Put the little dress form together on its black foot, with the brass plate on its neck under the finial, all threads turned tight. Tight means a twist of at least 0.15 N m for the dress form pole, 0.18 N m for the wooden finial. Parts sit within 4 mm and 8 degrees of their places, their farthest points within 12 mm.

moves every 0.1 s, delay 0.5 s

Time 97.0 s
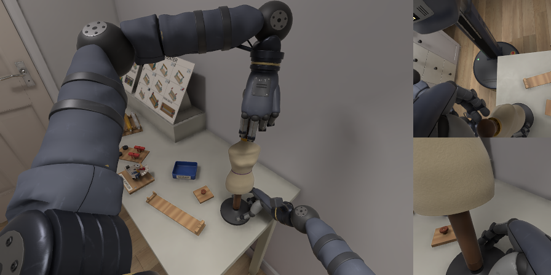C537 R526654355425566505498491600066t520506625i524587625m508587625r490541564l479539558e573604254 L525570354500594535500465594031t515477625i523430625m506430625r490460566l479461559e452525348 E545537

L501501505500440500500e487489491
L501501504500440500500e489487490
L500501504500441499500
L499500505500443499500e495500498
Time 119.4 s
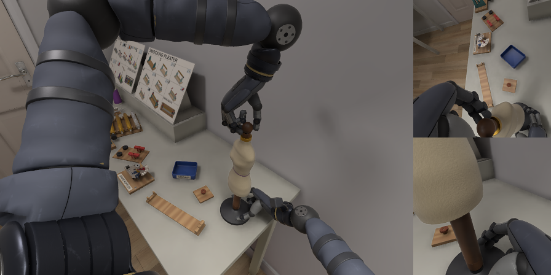C537 R526654355425566505498491600066t520506624i524587625m508587625r490541564l479539558e573604254 L524571354533594492591466478023t515475624i524436626m507437626r490460566l479461559e454511340 E545537

L501501505500549500500t501486497m500506498r500500497l501499497e487507503
L502501505500558500500e484511504
L503500504500559500500r500500497l500500498e483514505
L504501503500560500500r500500497l500500498e483515505
L504501503500560500500e483516505
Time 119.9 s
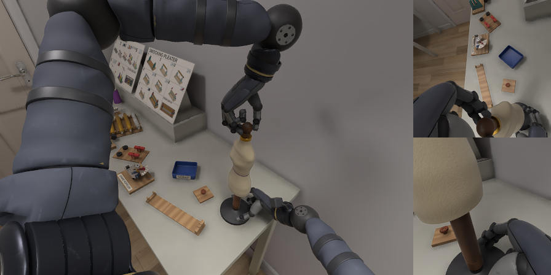C537 R526654355425566505498491600066t520506624i524587625m508588625r490541564l479539558e573604254 L524571355531594487586466463021t514472624i524436626m506436625r490460563l479461557e452511340 E545537

L505501502500560500500t502486496r500499497l500499498e485516505
L505501500500560500500e488516505
L504501499500560500500e491516505
L504501499500560500500r499499499l500499499e494515505
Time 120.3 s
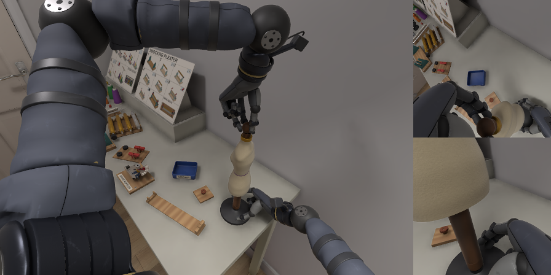C537 R526654355425566505498491600066t520506624i524587625m508587625r490541564l479539558e573604254 L524571355510594467526466410021t514472625i525436626m506437625r491460560l479460554e445517342 E545537

L503501498500560500500e498513505
L503501497500560500500
L502501497500560500500i498508497r500499499
L500501497499560500500e509507505
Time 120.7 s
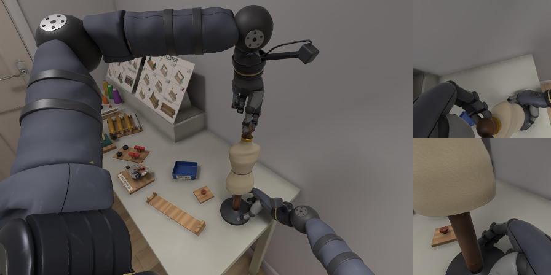C537 R526654355425566505498491600066t520506624i524587625m508587624r490541564l479539558e573604254 L525571355480594472446466423020t514472625i525436626m506437625r491459557l479459552e440524345 E545537

L500500497499560500500
L499500497500560500500
L498501497500560500500e516504505
L497501498499560500500
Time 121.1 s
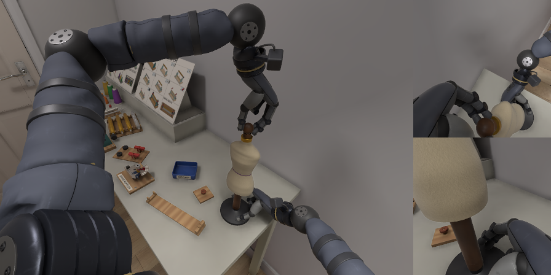C537 R526654355425566505498491600066t520506624i524587625m508587624r490541564l479539558e573604253 L525571354465594499406465494021t514472625i524437626m506437625r490458557l478458551e441529347 E545537

L496500499499560500500e517500503
L496500500500560500500e515500502
L496500501501560500500e515500502
L495501502500560501500e513501502
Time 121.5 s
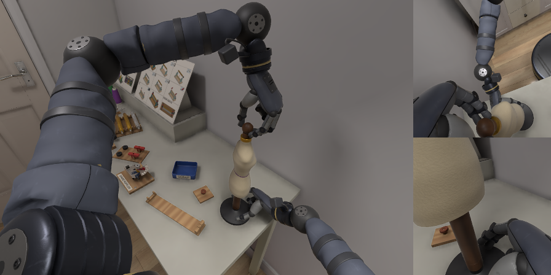C537 R526654355425566505498491600066t520506624i524587625m508587624r490541564l479539558e573604253 L525571354477594526437465569021t514472625i524437625m506437625r490458556l478458551e447531349 E545537

L496501503500560501500e510493499
L497500503500560501500t501490498i499506499m500503499e505484495
L497500504501560501500t500497500i500502500m500501500e501488496
L497500505500554500500t500501500i500499500m500499500e499498499
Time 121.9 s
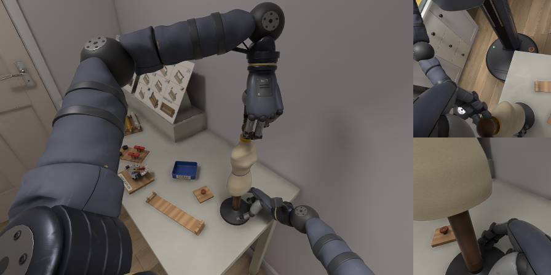C537 R526654355425566505498491600066t520506624i524587625m509587624r490541564l479539558e573604253 L524571354506594534515466593021t515473625i524436625m506437625r490457556l478458551e453532350 E545537

L499501504500532500500t500502500i500498500m500498500
L500501503500511500500t500503500i500497500m500496500
Lt500504500i500496500m500495500
hold
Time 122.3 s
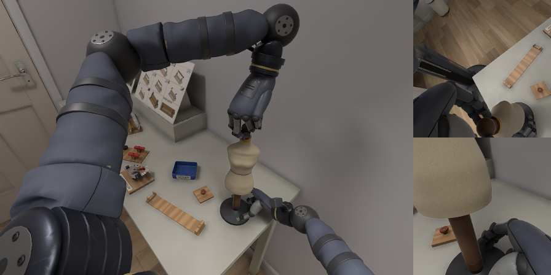C537 R526654355425566505498490600066t520506624i524587625m509587625r490541564l479539558e573604254 L524571354530594517582466546022t515473625i524436626m506437625r490457556l478458551e456528350 E545537

L500501501t500501500i500497500r500500503l500501502
L500501501499495502500t500499499m500499500r500501504l500502505
R501510499 L502501500497476505500r500502507l500501504e510490497
R501511499 L504501500496457508500r500501504e515485495
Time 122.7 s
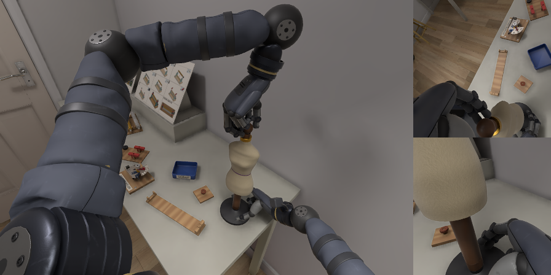C537 R526654355425566505498491600066t520506624i524587625m509587624r490541564l479539558e573604254 L524571354534594508592465520029t515476625i524433626m506433625r490457556l478458551e455528350 E545537

R500512499 L505500500494449509500r500499503l500500502e514491497
L504500502491448509500r500500502e508500500
L502501504490448507500r500501503e500504502
L501501505489448504500l501500502e489510504
